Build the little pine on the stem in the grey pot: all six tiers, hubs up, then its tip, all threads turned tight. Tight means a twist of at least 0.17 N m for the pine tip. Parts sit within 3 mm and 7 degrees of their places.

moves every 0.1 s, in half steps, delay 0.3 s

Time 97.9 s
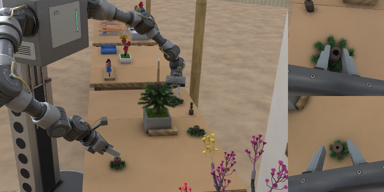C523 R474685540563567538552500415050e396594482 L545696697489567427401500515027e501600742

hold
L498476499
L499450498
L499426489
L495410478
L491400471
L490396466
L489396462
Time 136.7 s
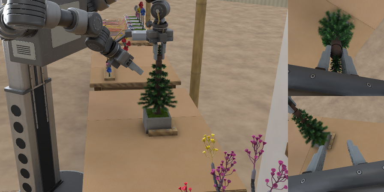C523 R495610568563567539552500414050e419541491 L518616624500600500597500525023e513527682

L500500500500622500500e489482495
L502500501500622500500
L502500501500622500500
L502500501500620500500e488482493
L502500501500622500500
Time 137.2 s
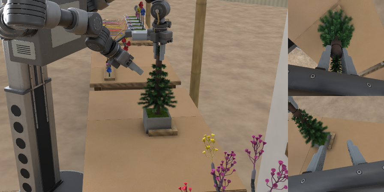C523 R495610568563567538552500414050e419541491 L518616624500600500565500424023e511522681

L502500501500622500500
L502500501500622500500e498498499
L502500501500622500500
L500500500500622500500e500500500
L500500500500622500500e504502501
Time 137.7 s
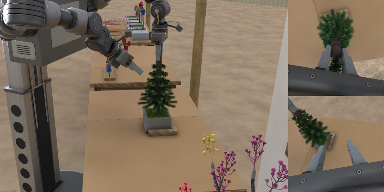C523 R495610568564567539552500414050e419541491 L518616624500600500460500409023e508518679

L500500500500622500500
L501500498500622500500e500500500
L500500500500622500500
L500500500500622500500
L500500500500622500500e503504503
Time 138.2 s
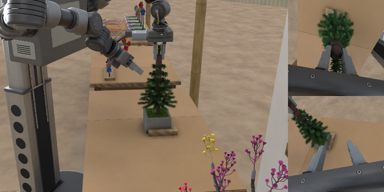C523 R495610568563567538552500414050e419541491 L518616624500600500400500496023e508518679

L500500500500622500500
L500500500500622500500
L500500500500614500510
L500500500500574500500
hold
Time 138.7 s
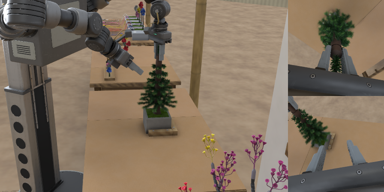C523 R495610568563567539552500414050e419541491 L518616624500600500452500588023e508518679

L500500500
L500500500500492500500
L498500499500454500500
L498500499500412500500
L500500500500392500500
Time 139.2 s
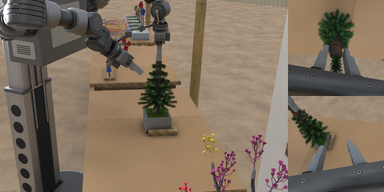C523 R495610568563567539552500414050e419541491 L518616624500600500505500600033e507516678

L502500501500388500500e509514506
L502500501500386500500
L499500502500386500500
L498500499500388500500
L500500500500388500500e509512505
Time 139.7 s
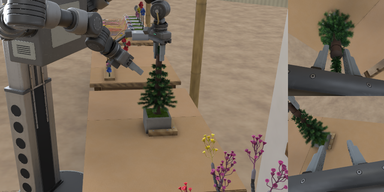C523 R495610568563567539552500414050e419541491 L518616624500600500437500577033e509520680

L500500500500386500500
L500500500500386500500
L500500500500386500500
L500500500500388500500e505512503
L500500500500386500500
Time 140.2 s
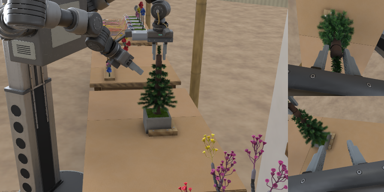C523 R495610568564567539552500414050e419541491 L518616624500600500401500485033e512524681

L498500501500386500500
L499500502500388500500e500500500
L500500500500388500500e495490497
L500498500502388501500
L498500499502386501500
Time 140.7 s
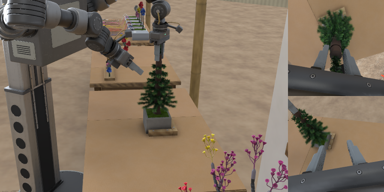C523 R495610568564567539552500414050e419541491 L518616624500600500463500407033e514528683

L500500500500386500500e498496499
L502500501500386500500
L499498502500388500500e502502501
L498500501500388500500e500498500
L500500500500386500500e497494497
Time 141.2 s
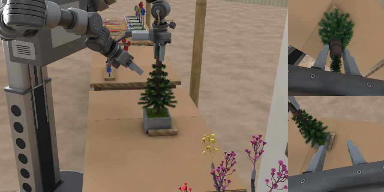C523 R495610567563567539552500414050e419541491 L518616624500600500561500421033e514528682

L500500500500388500500
L500500500500386500500e504508501
L500500500500386500500e497494497
L500500500500386500500e497494497
L498498499500396500467
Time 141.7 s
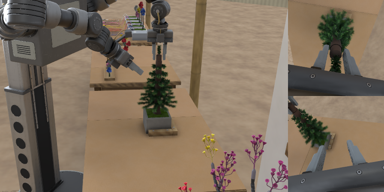C523 R495610567563567539552500414050e419541491 L518616624500600500599500513033e514528682

L498500499500432500500
hold
hold
hold
hold
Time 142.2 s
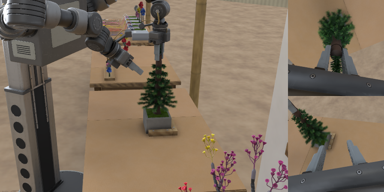C523 R495610568564567539552500414050e419541491 L518616624500600500551500586024e514528682

L500502500499546502500e496492499
L500502500499592502500
L500502500500612500500
L500502500500614500500e490482497
L500502500500614500500
L500502500500614500500
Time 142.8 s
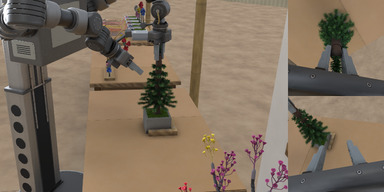C523 R495610568564567539552500414050e419541491 L518616624500600500575500566024e513527682

L500502500500612500500e491484495
L500502500500612500500
L500502500500614500500
L502502501500614500500e491484495
L502502501500614500500
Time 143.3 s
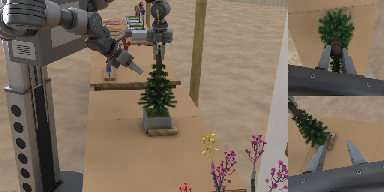C523 R495610568564567539552500414050e419541491 L518616624500600500595500470024e511523681

L502502501500612500500
L502502501500612500500
L502502501500614500500e498498499
L502502501500614500500
L502502501500614500500
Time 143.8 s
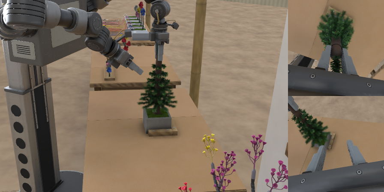C523 R495610568564567539552500414050e419541491 L518616624500600500522500402024e509519680

L502502501500612500500e502504501
L502502501500612500500
L501502498500614500500
L501502498500614500500e502504499
L501502498500612500500
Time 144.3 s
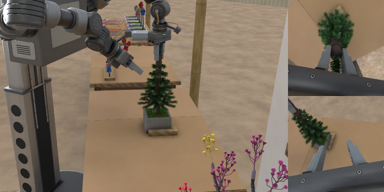C523 R495610568564567539552500414050e419541491 L518616624500600500427500431024e508518679

L501502498500614500500
L500502500500614500500e504504501
L500502500500614500500
L500502500500612500500e504504501
L500502500500612500500
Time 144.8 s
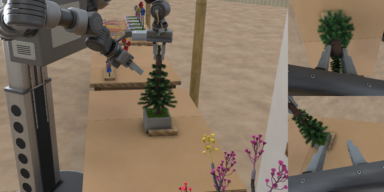C523 R495610568563567538552500414050e419541491 L518616624500600500404500528024e507518679

L500502500500614500500
L500502500500606500510
L500502500500568500509
hold
hold
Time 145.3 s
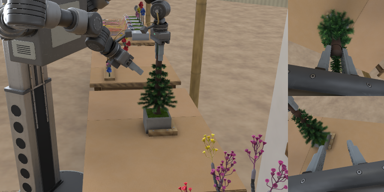C523 R495610568564567538552500414050e419541491 L518616624500600500475500597024e508517679

L500500500500492500500
L498500499500452500500
L498500499500410500500
L500502500500390500500
L502502501500386500500
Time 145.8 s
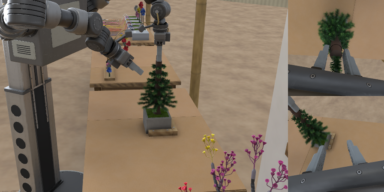C523 R495610568563567539552500414050e419541491 L518617624500600500503500600033e507517678

L502500501500384500500
L500500500500384500500
L498500499500384500500e507514504
L500500500500384500500
L500498500500384500500
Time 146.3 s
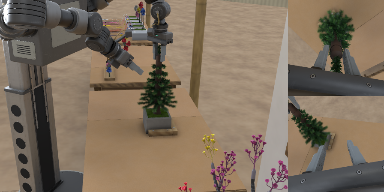C523 R495610568563567539552500414050e419541491 L518617624500600500421500561033e510522680

L499500502500384500500
L499500502500384500500e508514502
L500500500500384500500
L498500499500386500500
L498500499502384501500e502508499
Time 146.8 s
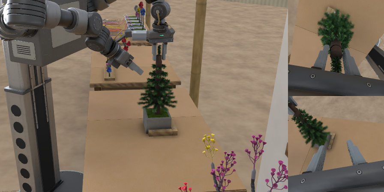C523 R495610568563567539552500414050e419541491 L518617624500600500408500461033e513526682

L500500500502386501500e495490497
L500500500500384500500
L500500500500384500500e503504503
L499500502500392500467e497492497
L500500500500432500500
